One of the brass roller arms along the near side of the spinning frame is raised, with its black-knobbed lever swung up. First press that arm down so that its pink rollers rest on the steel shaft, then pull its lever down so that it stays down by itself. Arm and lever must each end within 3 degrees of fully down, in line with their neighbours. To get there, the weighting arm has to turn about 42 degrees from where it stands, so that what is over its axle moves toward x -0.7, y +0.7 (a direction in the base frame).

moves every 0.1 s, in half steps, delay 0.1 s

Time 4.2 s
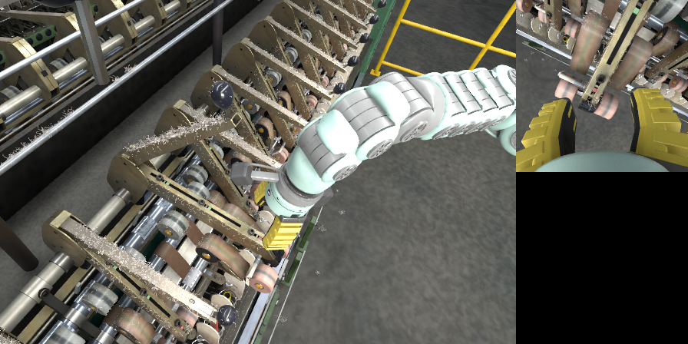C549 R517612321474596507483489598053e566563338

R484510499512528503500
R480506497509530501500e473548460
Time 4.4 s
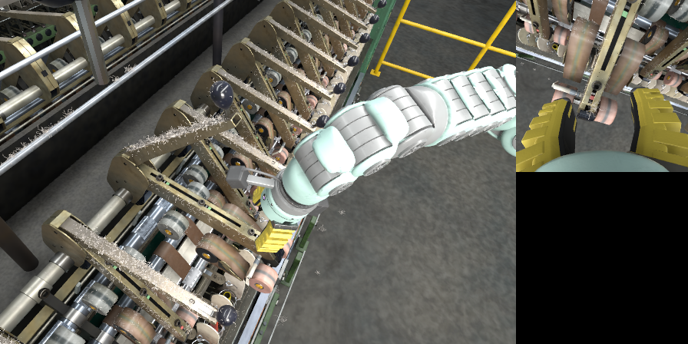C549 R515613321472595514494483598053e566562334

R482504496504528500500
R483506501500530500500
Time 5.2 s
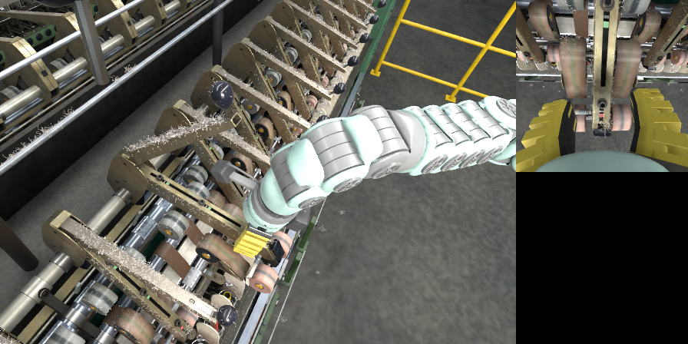C549 R511616321478596518525488596053e560569328

R502508501
Re501488506
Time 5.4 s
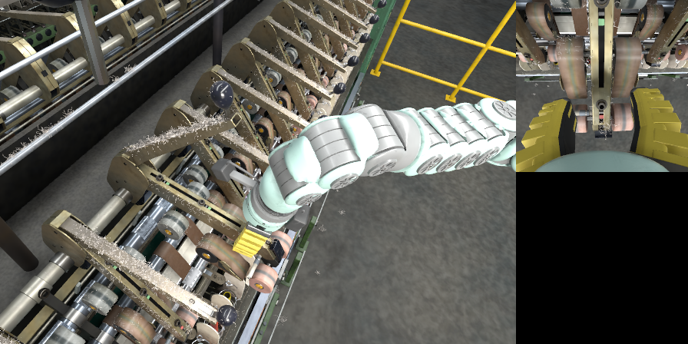C549 R511617322479597516528491596053e559570329

Re501486506
Re501488503
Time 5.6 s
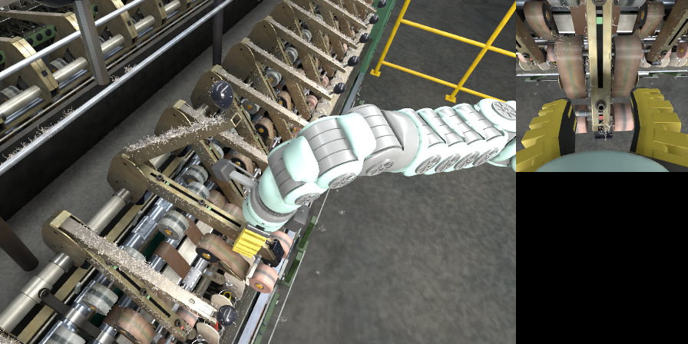C549 R511618321479597515528491596053e559571329

hold
hold
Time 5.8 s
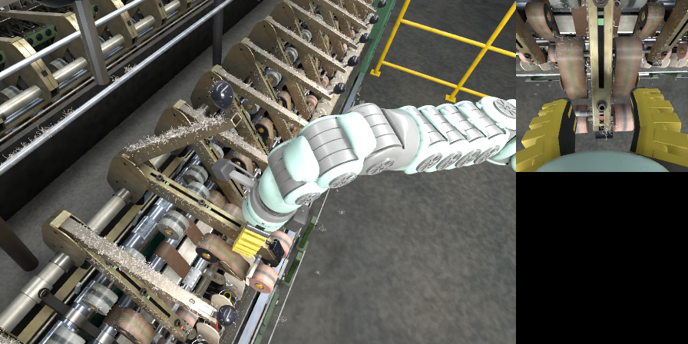C549 R511617321479597515528491596053e559569329

R500516500494504501460
R499532502490508501460
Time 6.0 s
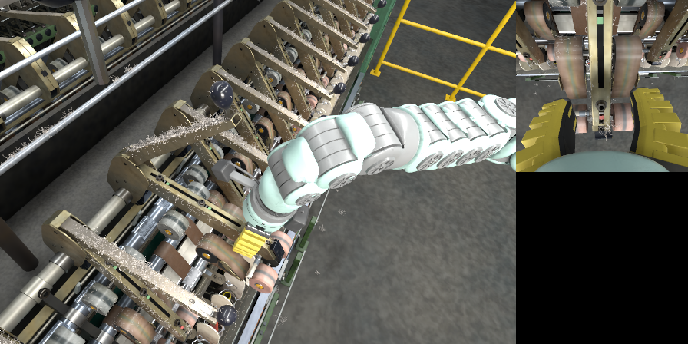C549 R511618321479597515528491596053e559569329

R499544502487510499460
R498540499487508499460
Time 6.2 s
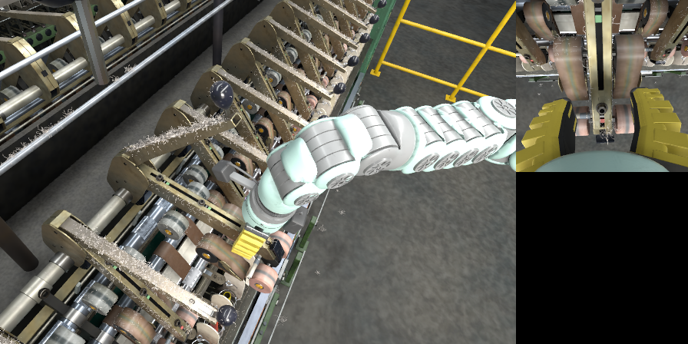C549 R511621322479597513531494595052e559572331

R498530499490506501460
R500524500493506500463
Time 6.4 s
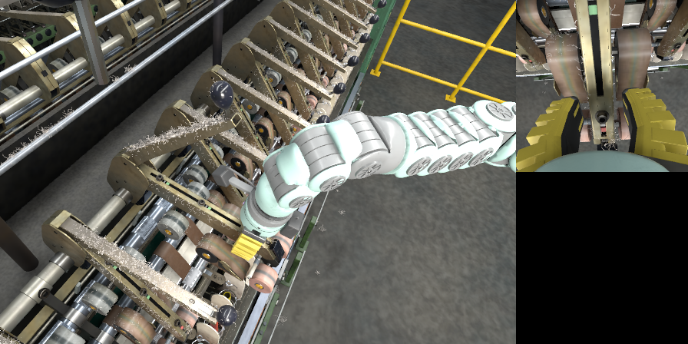C549 R511625322480598509533498594037e559576332

hold
hold
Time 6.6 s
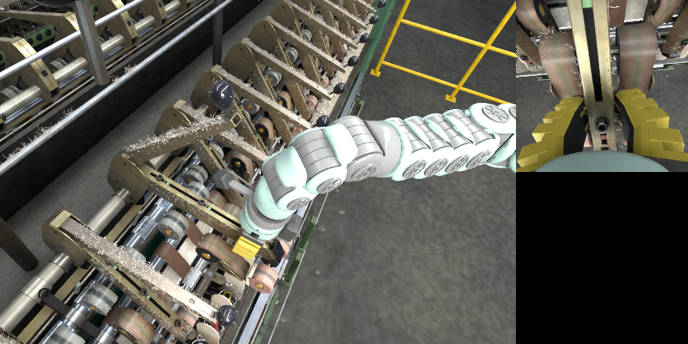C549 R511627322480598507535501594023e559578333

hold
hold
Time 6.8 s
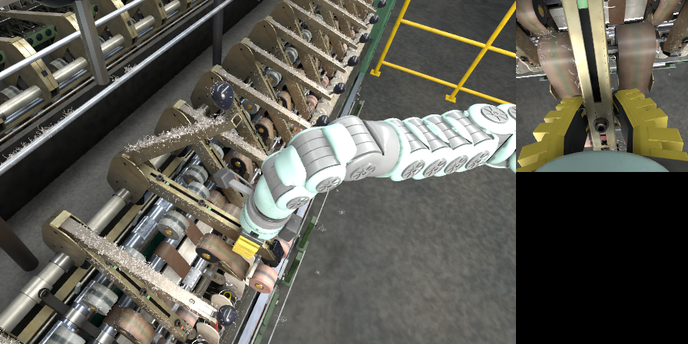C549 R511627322480598506536501593022e559578333

hold
hold
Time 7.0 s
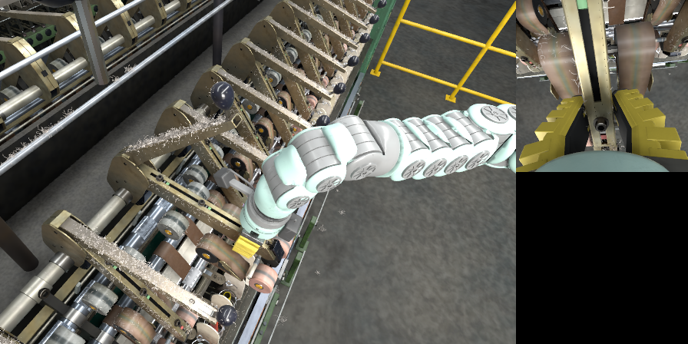C549 R511627322480598506537501593020e559578333

R498516499501498503500
R497526501500498507500
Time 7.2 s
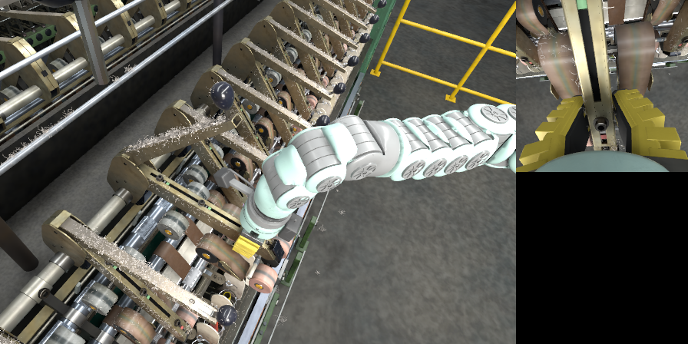C549 R511627322480598506537501593020e559578333

R494538501500500512500
R492552502499500516500
